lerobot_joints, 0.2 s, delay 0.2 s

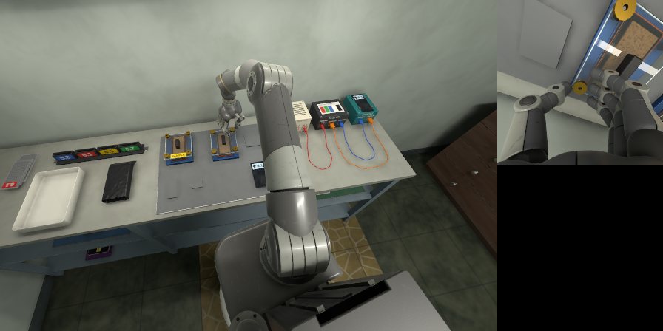R joints 16 65 19 65 -38 62 -112, 752 -66 71, 0 0 -100, -19 98 0, 30, tips 0 -28 176, 30 25 178, 0 26 178, -30 25 178. Torso joints 859. Camera 5 131 894, 50 -20 -84, -36 -93 0
{"j1.pos": 15.6, "j2.pos": 64.9, "j3.pos": 18.8, "j4.pos": 65.3, "j5.pos": -38.3, "j6.pos": 62.1, "j7.pos": -111.5, "grip.pos": 20, "thumb_x.pos": 0.0, "thumb_y.pos": -27.7, "thumb_z.pos": 175.5, "index_x.pos": 30.3, "index_y.pos": 25.3, "index_z.pos": 177.8, "middle_x.pos": 0.0, "middle_y.pos": 25.9, "middle_z.pos": 178.4, "ring_x.pos": -30.3, "ring_y.pos": 25.0, "ring_z.pos": 177.9, "t1.pos": 858.5}

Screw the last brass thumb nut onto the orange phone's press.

{"j1.pos": 19.4, "j2.pos": 66.3, "j3.pos": 26.2, "j4.pos": 65.2, "j5.pos": -47.2, "j6.pos": 64.1, "j7.pos": -155.7, "grip.pos": 14, "thumb_x.pos": 0.0, "thumb_y.pos": -23.7, "thumb_z.pos": 175.5, "index_x.pos": 30.3, "index_y.pos": 21.3, "index_z.pos": 177.8, "middle_x.pos": 0.0, "middle_y.pos": 19.9, "middle_z.pos": 177.3, "ring_x.pos": -30.3, "ring_y.pos": 20.0, "ring_z.pos": 177.9, "t1.pos": 858.5}
